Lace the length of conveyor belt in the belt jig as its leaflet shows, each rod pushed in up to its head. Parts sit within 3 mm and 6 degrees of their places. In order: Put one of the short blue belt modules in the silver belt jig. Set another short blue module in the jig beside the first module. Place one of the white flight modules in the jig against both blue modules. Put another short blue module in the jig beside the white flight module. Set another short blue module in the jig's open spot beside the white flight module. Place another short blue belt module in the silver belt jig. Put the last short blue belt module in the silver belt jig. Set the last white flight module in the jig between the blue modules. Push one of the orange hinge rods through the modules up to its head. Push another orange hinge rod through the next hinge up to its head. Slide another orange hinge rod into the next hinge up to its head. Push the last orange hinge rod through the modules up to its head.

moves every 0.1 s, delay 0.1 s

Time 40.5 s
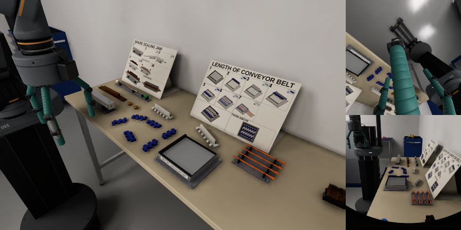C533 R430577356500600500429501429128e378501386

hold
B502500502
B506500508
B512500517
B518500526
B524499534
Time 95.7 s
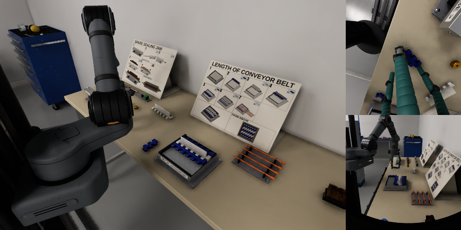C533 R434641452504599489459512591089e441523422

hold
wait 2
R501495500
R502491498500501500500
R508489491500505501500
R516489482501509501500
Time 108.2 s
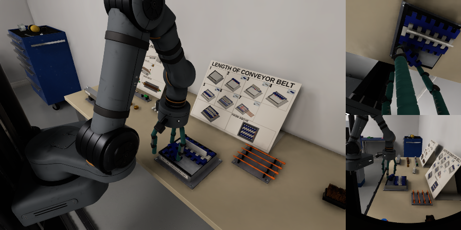C533 R496626387487599502596512526088e483505356

R515500483501482501500
R516500483501482501500
R515501482501483501500
R514502485501484500500
R512502487500487500500
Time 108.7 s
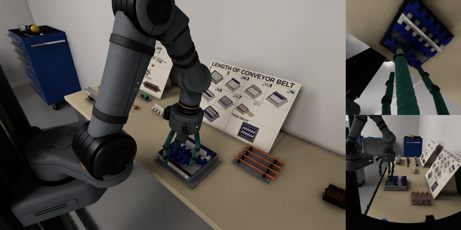C533 R504626377486599500582512557088e487507351

R508502491500491500500
R504502495500495500500
hold
hold
R500500500
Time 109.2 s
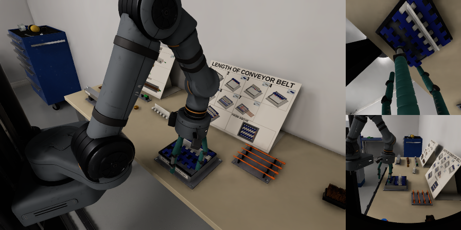C533 R509627371485599498570512571088e490508350

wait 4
R500501500
R500502499499500500500
R500503499
R500504500
R500505500
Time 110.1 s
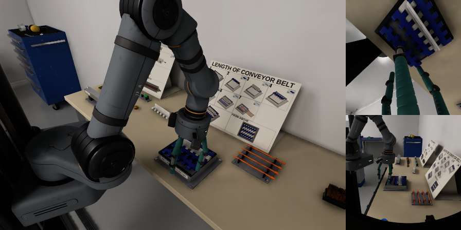C533 R509628371485599497570513571088e490508350

R500505500
R500505501
R500505501
hold
R499502500
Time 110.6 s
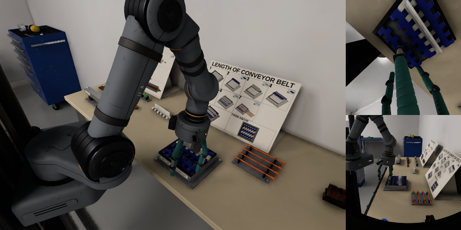C533 R509631371485599497570513571088e492509352

hold
hold
hold
R501500500500500501507
hold
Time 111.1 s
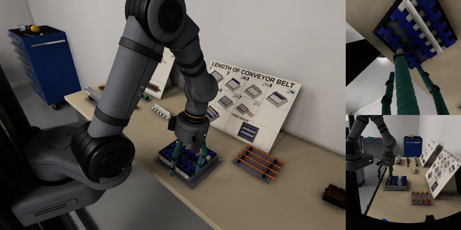C533 R509631371485599497570513570088e492509352

R500500500500500500500
hold
hold
hold
R500494500
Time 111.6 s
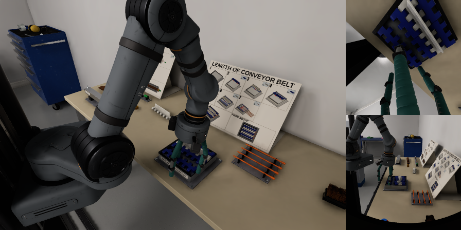C533 R509631371485599497570513570096e492510352

R500485501
R499476505500502500500
R497471512500504499460
R494476523499507499460
R492485534498510499460
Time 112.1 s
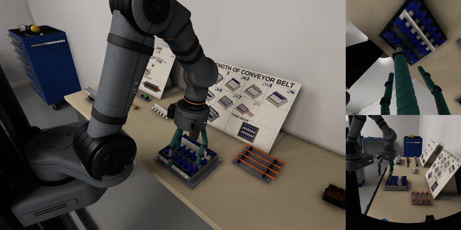C533 R508620375486599498573512567094e486505349

R490495543498513498460
R488503548498515498460
R487506550499515498460
R488506550499515497461
R488506550500516497500
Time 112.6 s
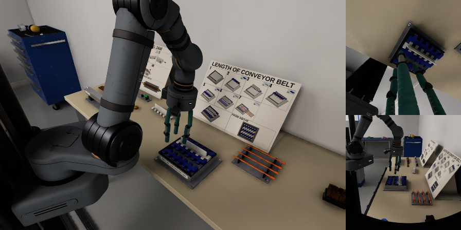C533 R502619400489599497588511546053e484506363

R488506551500516497500e497512533
R488506551500515498500e497513534
R488506549500515498500
R488507550501516497500
R488507550501516497500
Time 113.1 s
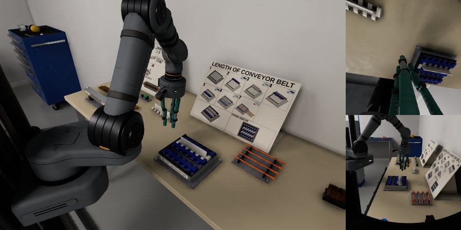C533 R496623428493600497598508517028e483512384

R488506550501516497500
R488506550501516497500
R488506551501515497500
R489506550501515498500
R489505547501515498500
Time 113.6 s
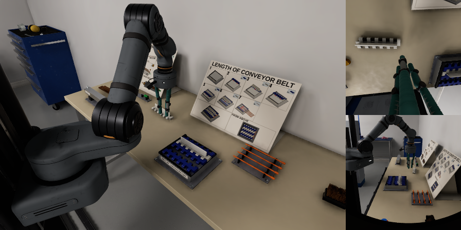C533 R490626456497600498599503488028e478520406

R490505542501513497500
R491504535501511498500
R494503526501508498500
R497502517501505499500
R499501509501503499500
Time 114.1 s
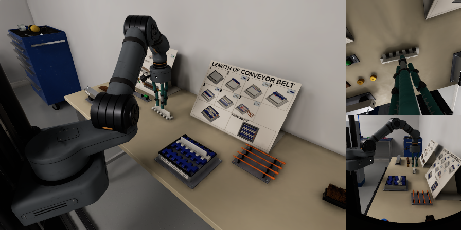C533 R485629475500600499594499467028e473530422

R500500504
R500500501501500500500
hold
hold
hold
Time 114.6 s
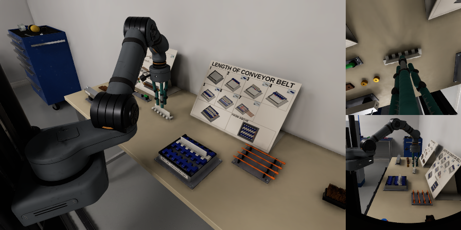C533 R485629477500600500594499465028e472531424

R499506500
R499512500
R500517500
R500517501
R500513500
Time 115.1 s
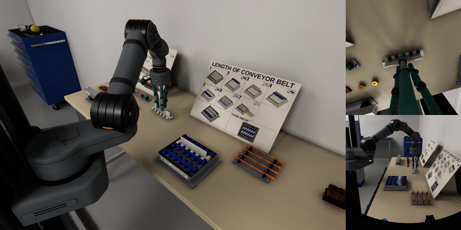C533 R485635477500600499594499465028e473533425

R499508500
R500504500
hold
hold
R500500500501500500472
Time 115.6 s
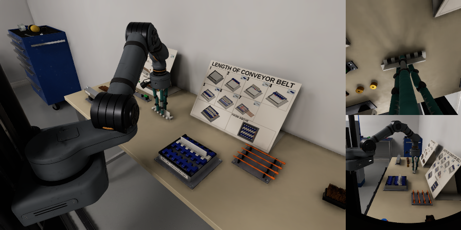C533 R485638477500600500594499465028e473535426

hold
hold
hold
hold
hold
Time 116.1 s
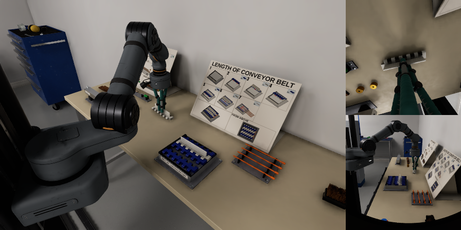C533 R485638477500600500594500465010e473535426

hold
hold
hold
hold
R500493499
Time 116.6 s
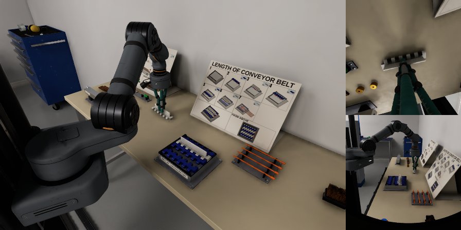C533 R485638477500600500594500465009e473535426

R501484497
R503476489
R506471478499499500500
R510474465
R514480455500499501500
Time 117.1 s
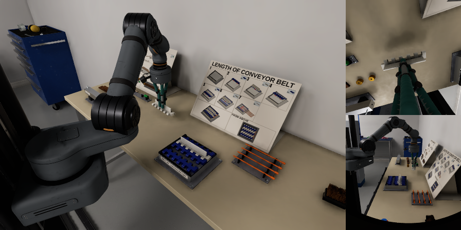C533 R487627470501600501594499466008e473528419

R515485451500499501500
R515488450499498501500
R515491450
R515491450499499501500
R515490449499499501500
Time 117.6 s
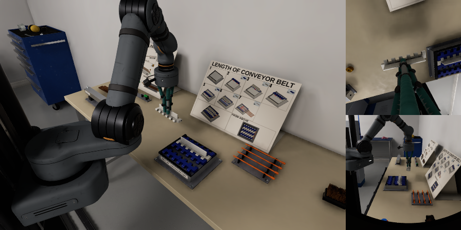C533 R494620443500600501595500468008e478514397

R515490449499499500500
R515490450499498500500
R515490450
R515490450499499501500
R515491450
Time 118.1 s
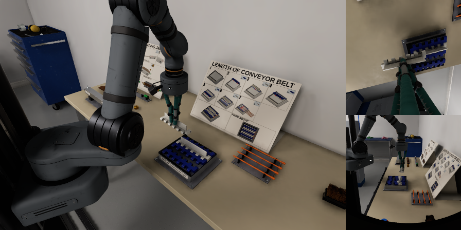C533 R501614418500600501596501471008e480506373

R515494450499498500500
R514498452
R512507460500499501500
R510517470
R506524482e511507498
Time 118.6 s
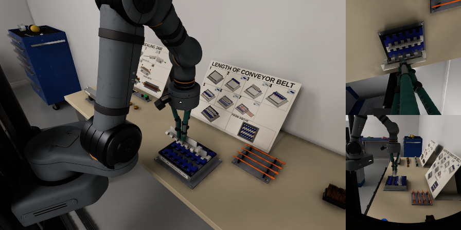C533 R509614390499600502596502473008e479502354

R503526491
R501519496
R500510499
R500504500
hold
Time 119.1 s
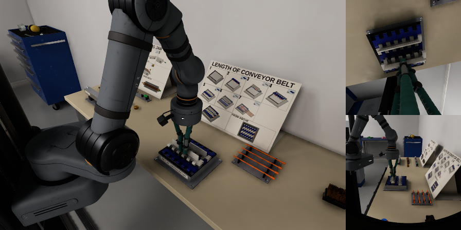C533 R510624386499600502596502473008e484505355

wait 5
R499501501
R498502502500499500500
R498503502
R499504501
R500504500
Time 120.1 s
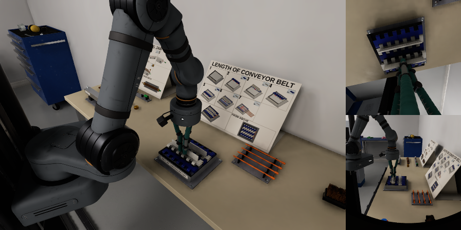C533 R510625387499600502597502474008e485506356

R500504499
R500504499500500499500
R500504500499500499500
R499504501499500499500
R499503501499500499500
